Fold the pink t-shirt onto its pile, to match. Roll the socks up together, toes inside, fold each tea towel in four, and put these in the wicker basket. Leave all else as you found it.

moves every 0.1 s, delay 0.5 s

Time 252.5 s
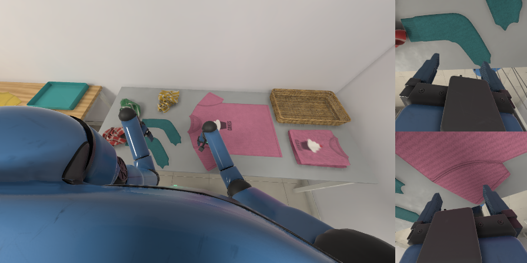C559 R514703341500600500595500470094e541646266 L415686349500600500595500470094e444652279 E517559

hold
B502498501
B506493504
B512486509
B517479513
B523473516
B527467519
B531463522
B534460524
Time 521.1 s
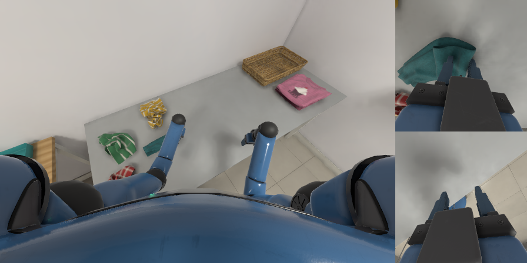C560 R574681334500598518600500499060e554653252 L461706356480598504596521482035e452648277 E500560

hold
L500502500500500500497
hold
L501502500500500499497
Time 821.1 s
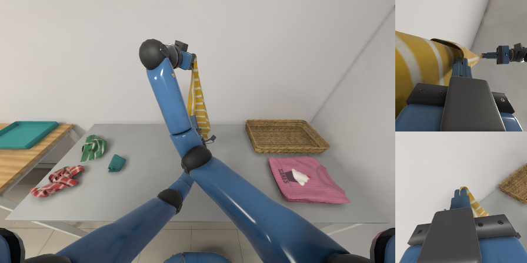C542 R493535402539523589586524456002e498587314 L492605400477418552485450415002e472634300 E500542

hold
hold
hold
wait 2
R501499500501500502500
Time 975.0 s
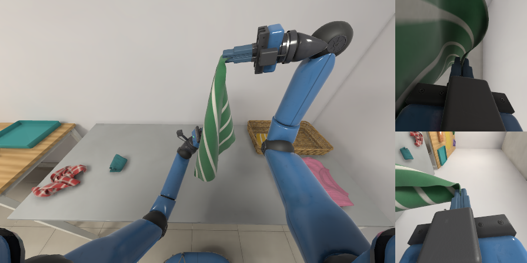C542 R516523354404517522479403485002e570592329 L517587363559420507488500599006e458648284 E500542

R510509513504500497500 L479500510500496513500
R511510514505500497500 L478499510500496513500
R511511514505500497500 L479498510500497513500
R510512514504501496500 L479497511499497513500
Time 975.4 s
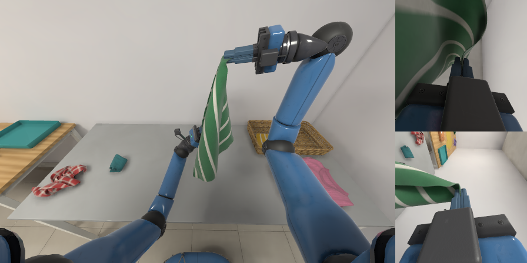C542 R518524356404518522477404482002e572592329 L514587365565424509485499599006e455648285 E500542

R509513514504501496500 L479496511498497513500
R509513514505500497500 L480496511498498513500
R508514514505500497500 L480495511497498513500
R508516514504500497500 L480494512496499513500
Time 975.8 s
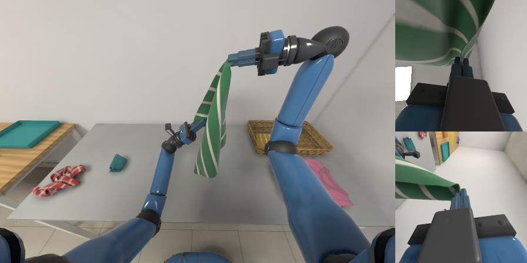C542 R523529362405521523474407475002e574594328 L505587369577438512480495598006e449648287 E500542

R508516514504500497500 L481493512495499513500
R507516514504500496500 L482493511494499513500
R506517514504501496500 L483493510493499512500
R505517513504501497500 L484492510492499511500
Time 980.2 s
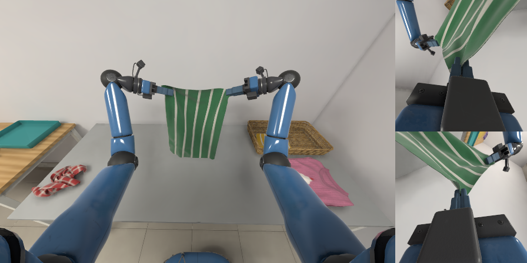C542 R532569394412536532452428450002e571607323 L470569395589536529458536583006e429607324 E500542

hold
hold
hold
hold
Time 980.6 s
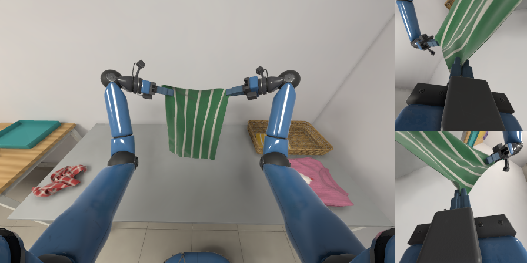C542 R532569394412536532452428450002e571607323 L470569395589536529458536583006e429607324 E500542

hold
hold
hold
hold
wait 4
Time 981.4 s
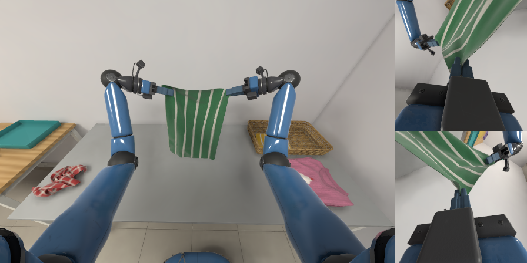C542 R532569394412536532452428450002e571607323 L470569395589536529458536583006e429607324 E500542

hold
hold
hold
hold
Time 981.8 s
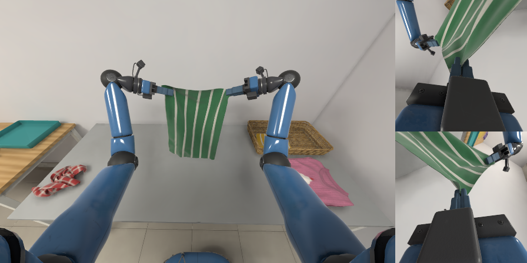C542 R532569394412536532452428450002e571607323 L470569395589536529458536583006e429607324 E500542

hold
hold
hold
hold
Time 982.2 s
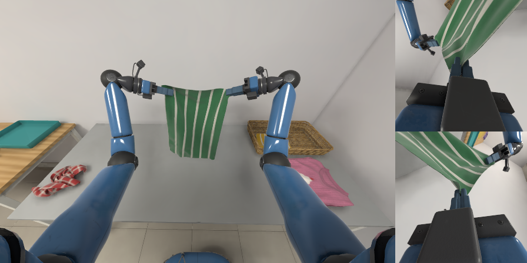C542 R532569394412536532452428450002e571607323 L470569395589536529458536583006e429607324 E500542

hold
hold
hold
hold
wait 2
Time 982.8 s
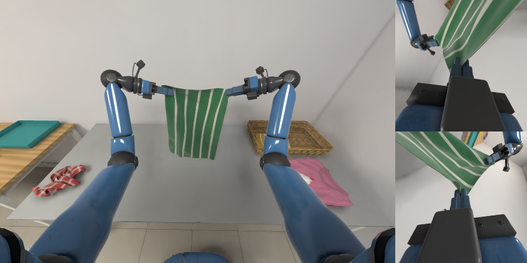C542 R532569394412536532452428450002e571607323 L470569395589536529458536583006e429607324 E500542

hold
hold
hold
hold
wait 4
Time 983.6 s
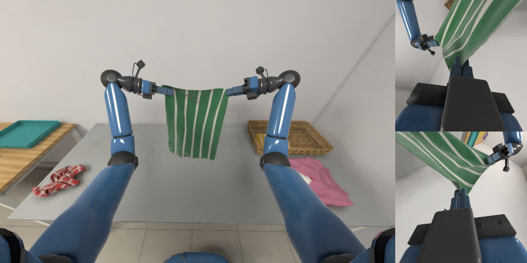C542 R532569394412536532452428450002e571607323 L470569395589536529458536583006e429607324 E500542

hold
L500500499
R500500499 L500503499499500500500
R501501499 L499507499
R501504499 L499512499498500499500
R501507498 L499516498498499499500
R501512496499500500500 L499521496497499499500
R501518494498500500500 L499524494497500500500
R500521492497500500500 L500524492497500500500
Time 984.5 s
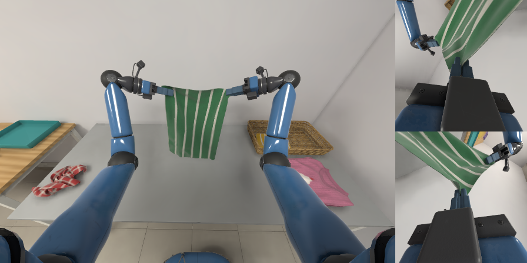C542 R532570394412536532452428450002e571607323 L470570395589536529458537583006e429608324 E500542

R500523491 L500522491497500500500
R500523489499500500500 L500522489
R500523487499500500500 L500522486
R500522485 L499521484
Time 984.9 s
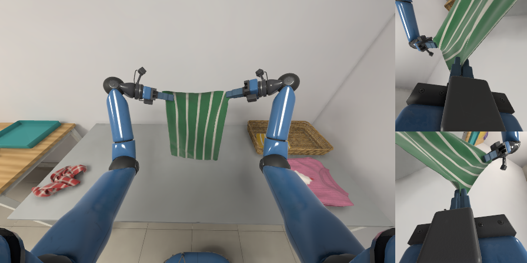C542 R533575393412536531452427451002e571611321 L470580394589536528458541581006e429614321 E500542

R500520483 L499519483499499500500
R499518481 L500519482
R499518480500501499500 L500518481
R500517480 L500517480500500500500
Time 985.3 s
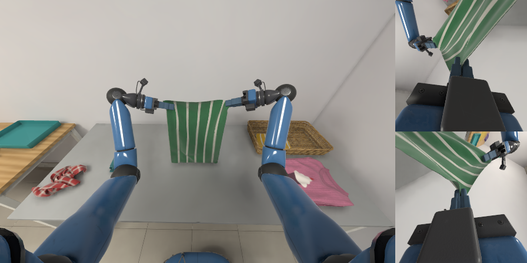C542 R533584389412537531452426453002e571620315 L470589390589537527458543580006e430622315 E500542

R500517480 L500517479
R500516479 L500516479500500500500
R500516479501500500500 L500516479500499500500
R500516479 L500516479
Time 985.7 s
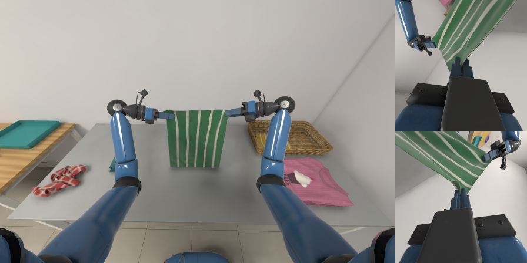C542 R533594380413538531451426454002e570629308 L470599381588537528456544579006e430631307 E500542

R500516479500500500500 L500516479
R499516480 L500516480
R499516480500501500500 L500517480499499500500
R500517480498502501500 L500517480498499499500
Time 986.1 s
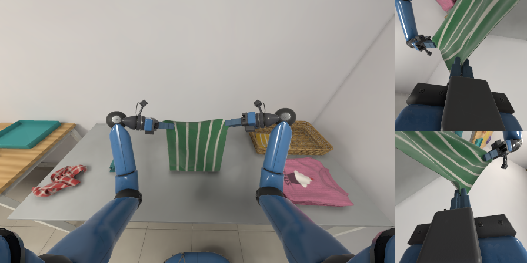C542 R533602371413538532451426454002e568637300 L470606372588537529455543578006e431639298 E500542

R500517480497502502500 L500516480497498498500
R500517480496502502500 L500516480496498498500
R500517480496502502500 L499517480496498498500
R499517480496502502500 L499518480496498498500
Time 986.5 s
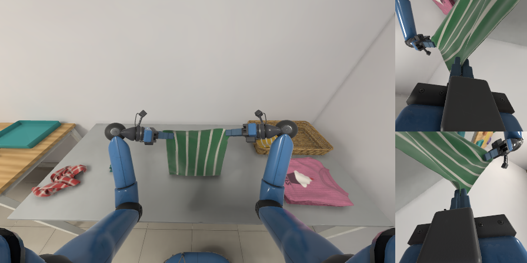C542 R532609362413538533451426454002e567644290 L469613363588537530455544578006e433646289 E500542

R499517480496502502500 L500518480496498498500
R500517481496502502500 L500517481496498498500
R500517481496502502500 L500516481496498498500
R500516480497502502500 L500516480496498498500
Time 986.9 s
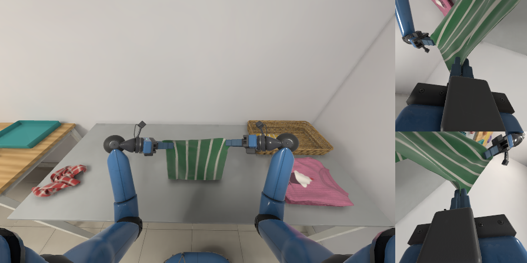C542 R532617354413537534451422460002e565651279 L469621355588536531454549574006e434652278 E500542

R500516480497502502500 L500517480496498498500
R500517480496502502500 L500517480496498498500
R500516480496502502500 L499516480496498498500
R500514482496502502500 L499514482496498498500
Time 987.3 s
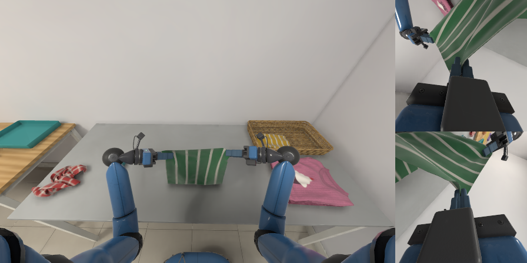C542 R532624345413536535453419466002e562655268 L469629346588535532453555569006e437656266 E500542

R500512485497501502500 L500512485497498498500
R500509489498501501500 L500509489498499499500
R500506493 L500506493498499499500
R500503497
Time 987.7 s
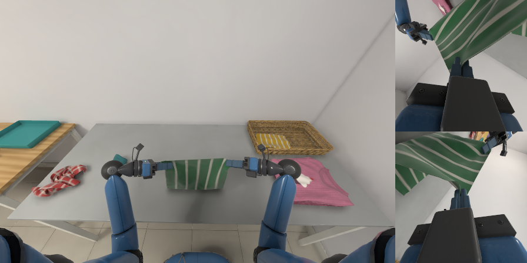C542 R532631337413535536454416471002e558658256 L469635338588535533452560565006e441658254 E500542

R500501499499500500500 L500501499500500500500
hold
hold
hold
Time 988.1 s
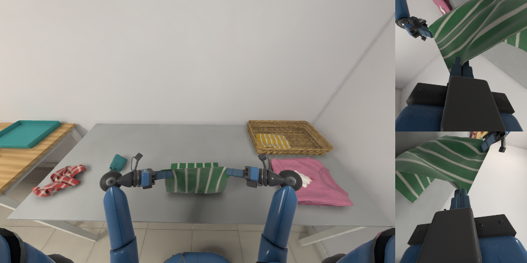C542 R532636331413534536456414475002e555659249 L469640332588534534452564561006e443659247 E500542

hold
hold
hold
R500503502499501500500 L499502501
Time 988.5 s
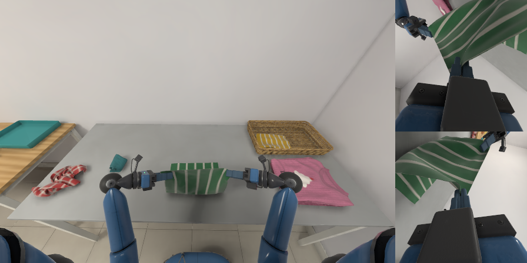C542 R532636331413535536456414476002e555659248 L469641332588534534452563561006e443659247 E500542

R499507504499501499500 L498506502499499502500
R498511505498501497500 L498510504499498504500
R497515507497501496500 L497514506499498504500
R497518511496501496500 L496518508498497505500
R497521513496501495500 L496520510498497507500
R497522514495502495500 L497521511498497507500
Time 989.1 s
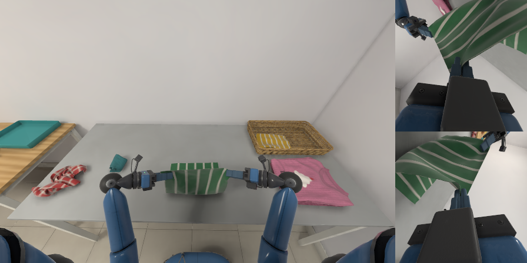C542 R532637332414535536455414477002e555659248 L469641332588534534452563561006e443659247 E500542

R497522515495502495500 L497520512497498506500
R498521516495501495500 L498519513497499505500
R499520517495501496500 L498518515497499505500
R499519517495502496500 L499517516497500505500
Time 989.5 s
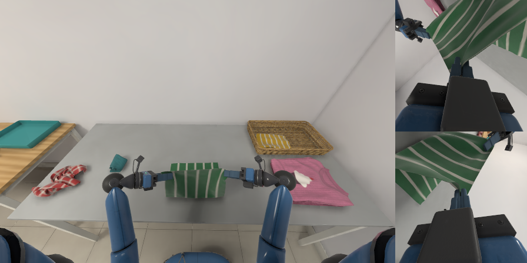C542 R530644336416541535450415482002e555659250 L468648335584542536445561557006e443659247 E500542

R499518517495502496500 L499516517497500504500
R499518518495501497500 L499516518498500504500
R499518518496501497500 L499516518498500504500
R500518518496502496500 L498516518497500505500
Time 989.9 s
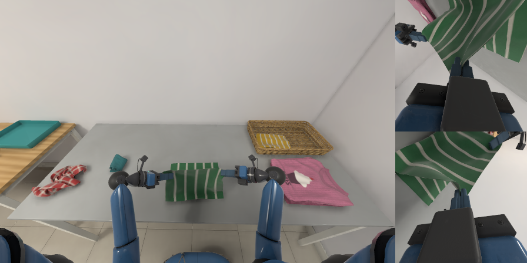C542 R529655343420551533444418490002e556658254 L466658342578551536438558553006e442659250 E500542

R500518518495502496500 L498516517497500505500
R499518518495502497500 L499516517497500504500
R499518518496502497500 L499517517497500503500
R499518518496502497500 L498517516497499503500
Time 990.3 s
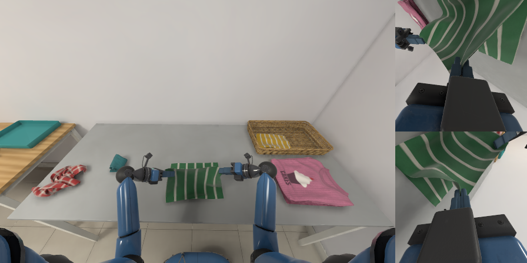C542 R529663351423557530440420497002e556657260 L466665350575557533435556551006e441658257 E500542

R499518517495502497500 L498517516498499503500
R499518517495502497500 L498517517498500504500
R499518518496502497500 L499517517497500503500
R499518518496502497500 L499517517497499503500
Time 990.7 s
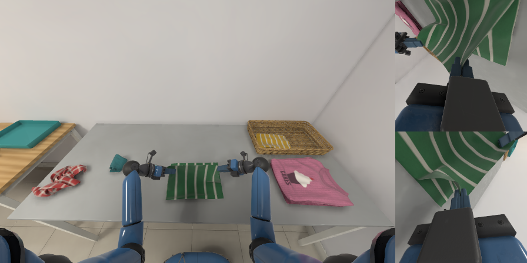C542 R528671359427562528436423504002e557656267 L466673357572563530432555549006e440656264 E500542

R499518518496503497500 L499516517497499503500
R500517518496503498500 L498516517498499503500
R499516518496503498500 L498515517498499503500
R499516519496503498500 L498515518498498503500
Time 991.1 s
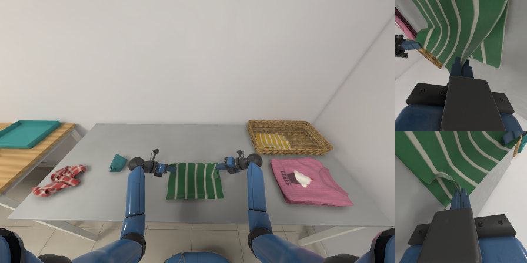C542 R528679366430567525433426510002e557653275 L465680364569567527430553547006e439654271 E500542

R499516519497503498500 L499514518498498502500
R499513518497503498500 L499512516498499502500
R499511515497503499500 L498510514498499502500
R500508510498502499500 L499507510
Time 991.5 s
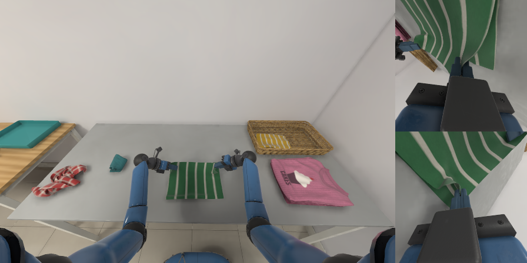C542 R527687374433570523432429517002e557650283 L465687371566571525427553544006e439652279 E500542

R500505506499502499500 L499504506499499501500
R500501503 L499502503
hold
hold
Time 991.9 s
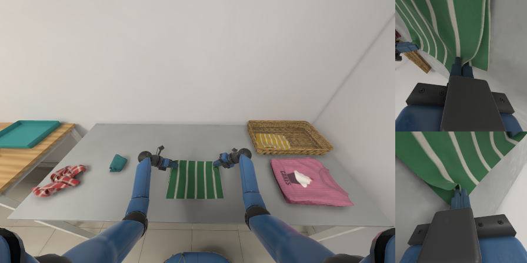C542 R527693382436573522431432524002e557645291 L464693379563574524425552541006e438648287 E500542

R500500500
hold
hold
hold
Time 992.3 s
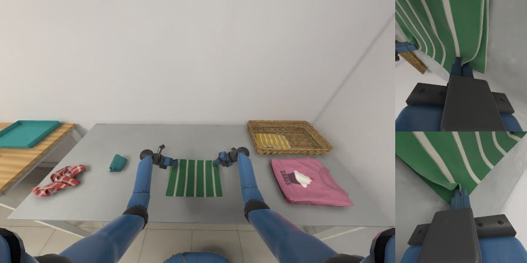C542 R527695385437574522431433526002e557644293 L464695382562575524424551539006e438647289 E500542

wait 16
R498500500 L498499501
R496500501 L497499503
R496500501 L496500503
R497500501 L496501502
hold
hold
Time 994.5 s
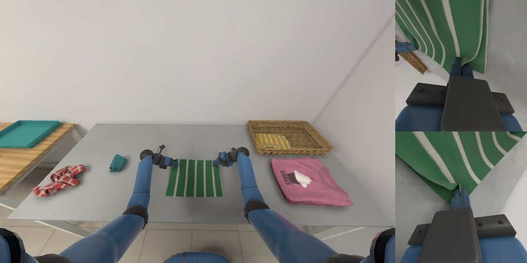C542 R526695385437574522431433526002e557644293 L463695382562575524424551539006e438647289 E500542

L500499500
hold
hold
hold
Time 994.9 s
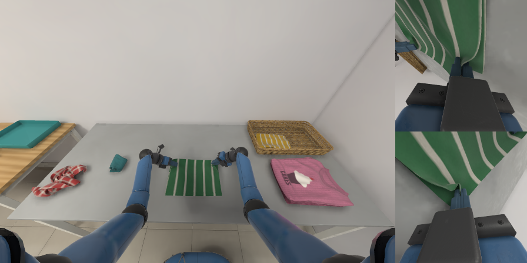C542 R525696386437574522431433526002e556644293 L462696383562575524424551539006e437646290 E500542

hold
R500500500500500500514 L500500500501500500512
hold
hold
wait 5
